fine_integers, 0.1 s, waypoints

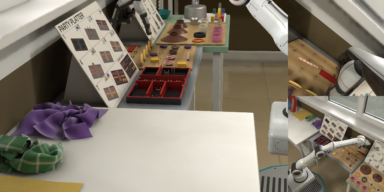R 793 -291 819, 0 0 -100, 99 12 0, 100, tips 22 -16 175, 22 149 176, 9 62 105, -14 57 94, -30 55 85. Base. Camera 168 1582 1266, 27 -89 -35, -96 -28 -4
79254,-29119,81896,-20806,-23523,-40,9952,2175,-1557,17484,2162,14852,17599,910,6198,10543,-1387,5719,9376,-3029,5511,8461,0,0,0

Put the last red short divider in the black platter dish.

79189,-29196,81836,-20758,-23457,-47,9215,2175,-657,17684,2162,13952,17799,891,6181,10457,-1403,5757,9325,-2939,5478,8410,47,-79,-1
